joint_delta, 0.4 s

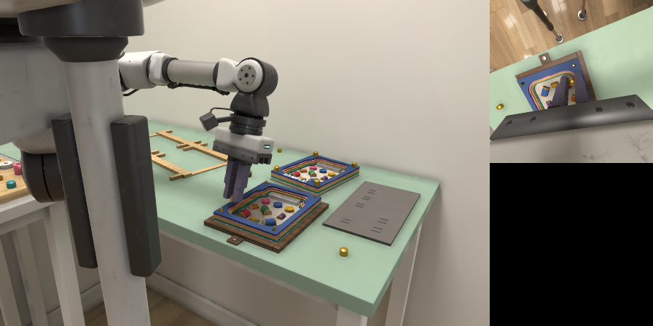R joints -27 103 77 133 57 93 100, 439 -194 60, -22 13 -97, 47 88 1, 13. Torso joints 543. Base. Camera -205 -377 371, 91 23 -35, 25 -97 1

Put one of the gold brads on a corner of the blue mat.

R674518525453499464448494 B500500500
